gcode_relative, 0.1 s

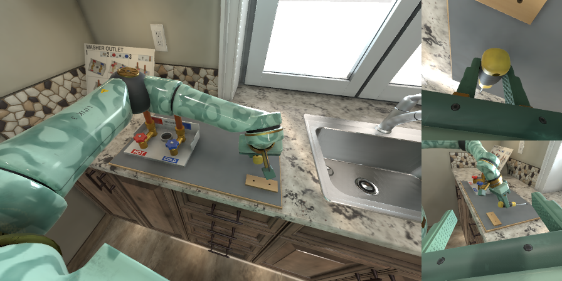R 340 -294 266, 30 95 -7, 91 -27 31, 110. L 521 16 72, 46 -5 -88, -19 97 -15, 32. Base. Camera 140 31 470, 67 27 -69, 38 -93 0

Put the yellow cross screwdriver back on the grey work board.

T2 G91 G1 X6.5 Y-6.3 Z-8.7 A2.2 B-0.8 C-1.2 S0.0
